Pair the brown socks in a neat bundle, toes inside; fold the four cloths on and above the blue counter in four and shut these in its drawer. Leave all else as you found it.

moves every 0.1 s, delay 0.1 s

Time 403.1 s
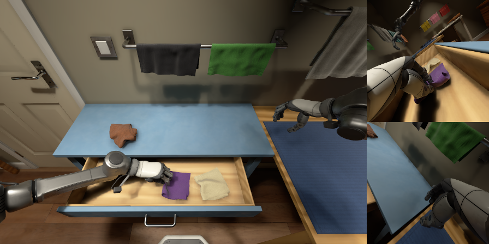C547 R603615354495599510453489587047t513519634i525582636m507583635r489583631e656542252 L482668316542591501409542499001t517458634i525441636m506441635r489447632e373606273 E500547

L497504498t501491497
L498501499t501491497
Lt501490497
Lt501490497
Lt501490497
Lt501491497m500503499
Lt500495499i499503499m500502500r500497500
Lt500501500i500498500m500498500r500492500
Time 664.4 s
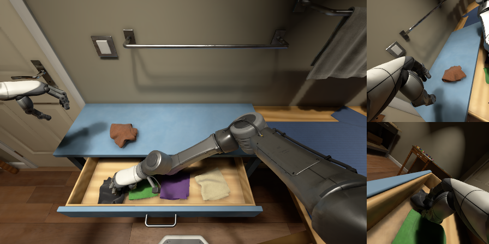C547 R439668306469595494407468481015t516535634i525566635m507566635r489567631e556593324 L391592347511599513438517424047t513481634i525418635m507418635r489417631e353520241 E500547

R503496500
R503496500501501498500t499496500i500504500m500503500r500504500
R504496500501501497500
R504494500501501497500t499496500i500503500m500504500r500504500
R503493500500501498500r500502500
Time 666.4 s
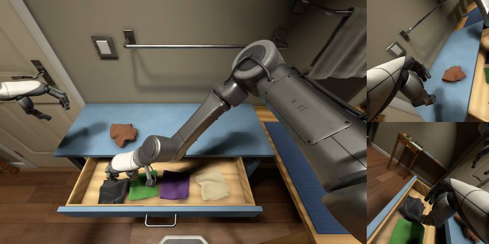C547 R447640308479598500402479502038t514524634i525578635m507578635r489579631e549546335 L391592347511599513438517424047t513481634i525418635m507418635r489417631e353519241 E500547

hold
R499504497501500498500t500499500i500501500m500501500
R496509495501499496500t500498500r500501500
R493514493500498495500m500501500
R493518492500498494500i500501500m500501500r500502500
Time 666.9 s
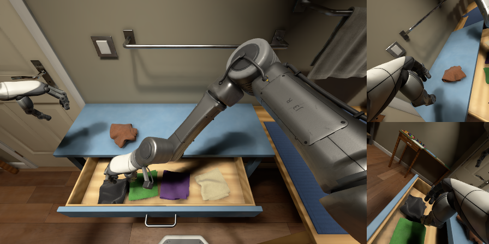C547 R446642307483599500401483501040t514523634i525579635m507579635r489579631e545545334 L391592347511599513438517424047t513481634i525418635m507418635r489417631e353520241 E500547

R493521492500498493500m500501500r500501500
R492521492500497493500t500499500i500501500m500502500r500501500
R493522492500497493500m500501500
R494522493501498494500t500498500i500502500m500501500r500501500
R496521494501499496500
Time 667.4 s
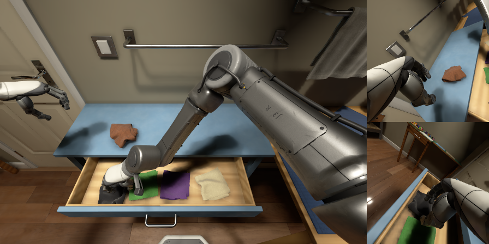C547 R442654303495600499400495496043t514521634i525580635m507581635r488581631e531546330 L391592347511599513438517424047t513481634i525418635m507418635r489417631e353520241 E500547

R497519496500499498500t500499500i500500501
R500517498i500499500
R502516498t500501500i500499500m500499500r500499500
R503513498501500500500
R503511498i500498500r500498500
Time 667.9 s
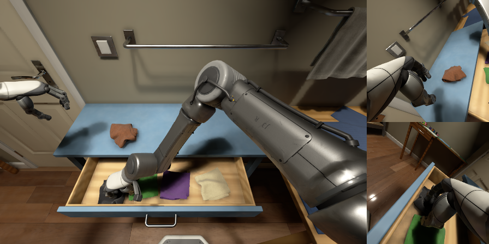C547 R441664301499600499400499495044t514521634i525580635m507581635r488581631e526554328 L391592347511599513437517424047t513481634i525418635m507418635r489417631e353519241 E500547

R503508499t500503500
R503506499t501510498i499495499m500497499r500495500
R503504499t500502500i500498500m500497500r500498500
R503503499t500503500i500498500m500499500r500497500
R503502499t501513498i500492499m500496500r500496500
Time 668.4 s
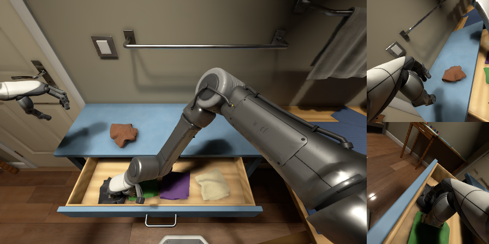C547 R442668301499600500400499495035t515526633i525577635m507578635r489577631e527558328 L391592347511599513438517424047t513481634i525418635m507418635r489417631e353520241 E500547

R503502499t500500501i500499500m500498500r500497500
R503502499t499498500i500501500m499500500r500498500
R503501500t500503500i500497500m500498500r500496500
Rt500499501i500500501m500499501r501500500
R502499499t499500500i500501500m501500500r500499500
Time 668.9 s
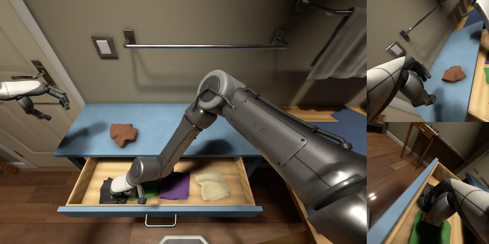C547 R443670302499600500400499495026t516532633i525572635m506575635r489572631e528560328 L391592347511599513438517424047t513481634i525418635m507418635r489417631e353520241 E500547

R502496500t499496500i500501500m500499500r500502500
R502492501t500498500
R502487502
R502484502
R501483504
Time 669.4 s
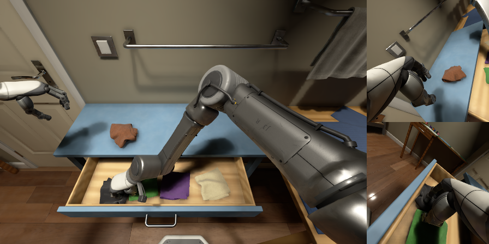C547 R444666302499600500400499495029t515528634i525573635m507574635r489574631e529557329 L391592347511599513438517424047t513481634i525418635m507418635r489417631e353520241 E500547

R501484505
R501487507
R501489508
R502491509
R502492511
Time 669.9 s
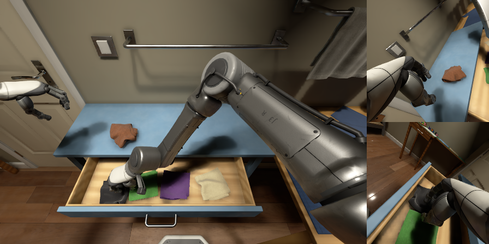C547 R444659306499600500400499495029t515528634i525573635m507574635r489574631e530550330 L391592347511599513438517424047t513481634i525418635m507418635r489417631e353520241 E500547

R502493511
R501495508
R501497504
hold
hold
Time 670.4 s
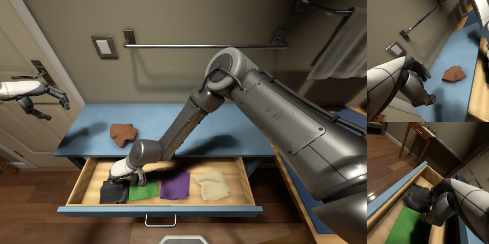C547 R445657311499600500400499495029t515528634i525573635m507574635r489574631e532548331 L391592347511599513438517424047t513481634i525418635m507418635r489417631e353520241 E500547

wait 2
R500503500
R500508502
R499512504
R499514505
R499514503
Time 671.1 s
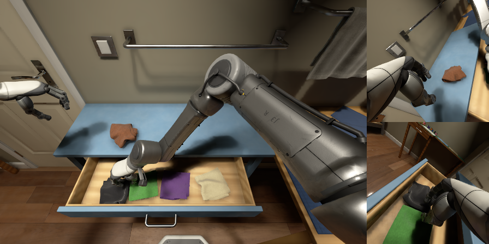C547 R444661312499600500400499495029t515528634i525573635m507574635r489574631e532551331 L391592347511599513438517424047t513481634i525418635m507418635r489417631e353520241 E500547

R500512503
R501510502
R501508501
R501507500
R500506500
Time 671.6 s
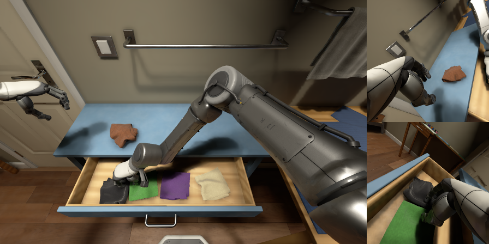C547 R444667313499600500400499495029t515528634i525573635m507574635r489574631e533558330 L391592347511599513438517424047t513481634i525418635m507418635r489417631e353520241 E500547

R500505500
R501504499
hold
R501499499
R501495499
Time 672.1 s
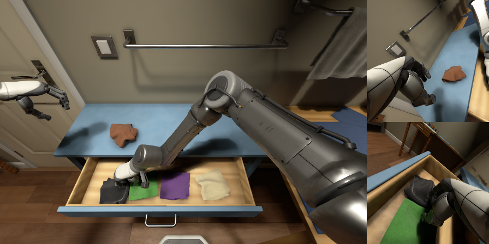C547 R444669314499600500400499495029t515528634i525573635m507574635r489574631e533561330 L391592347511599513438517424047t513481634i525418635m507418635r489417631e353520241 E500547

R501489498
R502482498
R503478497
R503475497
R503475496m500499500e496473500
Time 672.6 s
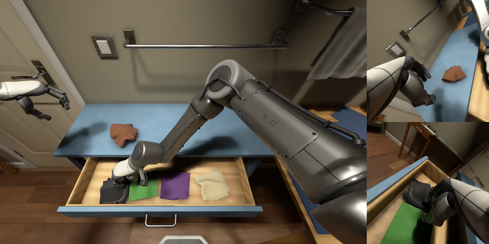C547 R444662313499600500400499495029t515528634i525573635m507574635r489574631e533555331 L391592347511599513438517424047t513481634i525418635m507418635r489417631e353519241 E500547

R504477495500501500500t500504500i500499500e499476500 Le500499503
R507479494500502501500t500501500i500500501r500499500e505480502
R511478493500504503500t500502500i500499500
R513476494500505504500t500499500m500499500r500499500
R515477492500506504500
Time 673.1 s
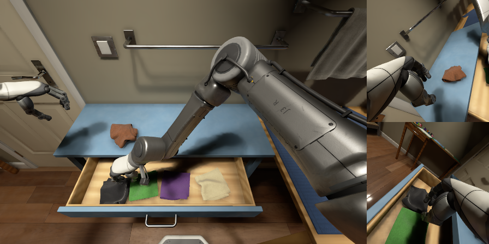C547 R448650310496600501400496500026t515530634i525572635m506573635r489573631e535543332 L391592347511599513438517424047t513481634i525418635m507418635r489417631e353520241 E500547

R517477492501508505500i500499500r500499500
R518478491501509505500t500503500
R519479491500509506500t501507498i500497499m500499499r500499500
R519479491500508506500t500501500i501500500m500500501e523493503
R519481491501508506500t500503499i500498500m500498500r500499500
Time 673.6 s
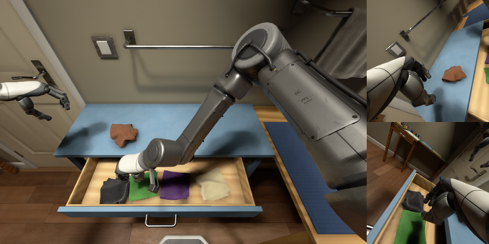C547 R456638307486599503402486515020t516534633i525570635m506571635r489572631e547537334 L391592347511599513438517424047t513481634i525418635m507418635r489417631e353519241 E500547

R518483492501508505500t499497501i500501500m500500501
R516485492501508505500t500499500m500499499r500499500
R514488493501507504500t500505499i500498499m500498499
R511491495500505504500t500499501i500502501m500499500
R507495496500503502500t500505499i500498500m500498500
